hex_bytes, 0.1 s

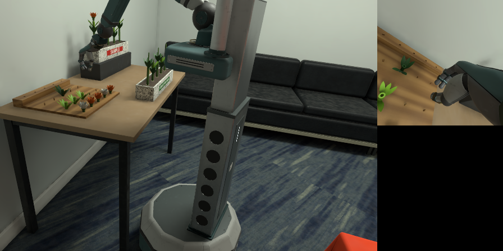R -503 371 1380, -1 100 1, -90 -1 43, 21, tips 15 29 124, 23 65 126, 6 65 125. Base. Camera 1281, 5 43 90, 99 -11 0

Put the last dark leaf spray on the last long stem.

90687C87D8147F6794C72800800800800800800800800800800800800
